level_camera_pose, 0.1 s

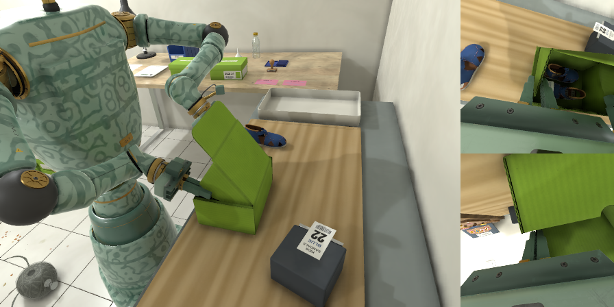R -105 471 521, 89 31 -32, 34 0 94, 2. L -39 440 703, 62 76 -22, -34 0 -94, 15. Base. Camera 597, -6 57 82, 100 10 0
R474618380589531468534500594002 L490610426562576478466500406015 B500500500

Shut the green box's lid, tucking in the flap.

R474618380589531467535500594004 L489608426561576478466500406015
